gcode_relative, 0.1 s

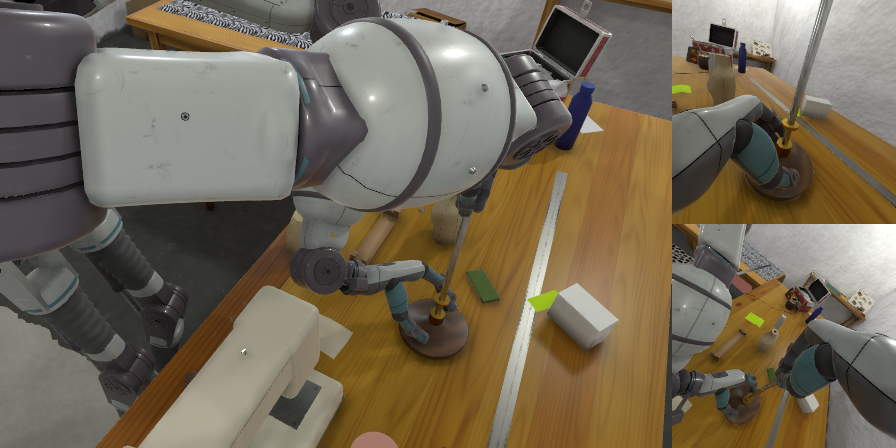R 737 -6 1114, 0 -2 -100, 15 99 -2, 0, tips 22 51 152, 30 59 151, 6 70 155. L 735 -6 818, 68 -26 -68, -48 -87 -15, 64, tips 22 -16 153, 30 -100 155, 6 -101 155. Base. Camera 657 -584 1602, -14 70 -70, 97 23 3

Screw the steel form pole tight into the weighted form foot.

T1 G91 G1 X0.1 Y1.1 Z0.2 A0.0 B0.2 C-7.1 S0.0
T2 G91 G1 X0.0 Y0.0 Z0.0 A0.0 B0.0 C0.0 S68.6
